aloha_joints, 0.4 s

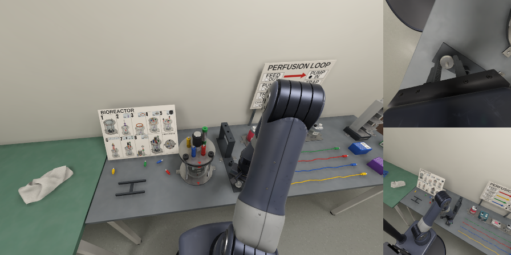R joints 25 42 116 0 22 15, 349 -134 30, 0 0 -100, 64 77 0, 31. Torso joints 533. Base. Head -7 44. Camera 23 143 763, 72 -8 -69, -11 -99 0
[0.435, 0.740, 2.026, -0.001, 0.377, 0.254, 0.28, 0.533, 0.000, 0.000, 0.000, -0.115, 0.760]

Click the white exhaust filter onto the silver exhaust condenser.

[0.435, 0.664, 2.033, -0.001, 0.445, 0.254, 0.00, 0.533, 0.000, 0.000, 0.000, -0.114, 0.760]
